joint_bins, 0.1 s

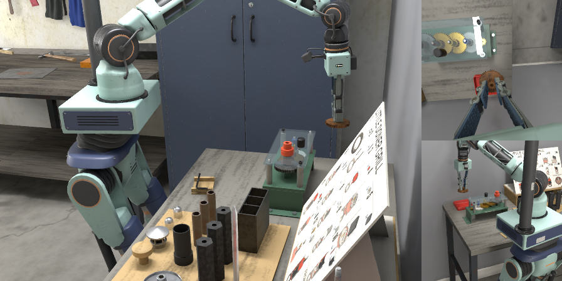R joints -33 58 -50 75 46 63 158, 646 60 192, 6 0 -100, -3 100 0, 19. Torso joints 418. Base. Camera 490 -1288 672, -15 91 -38, 99 14 -5

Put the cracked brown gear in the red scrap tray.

139 140 131 110 130 131 130 2 128 128 128 128
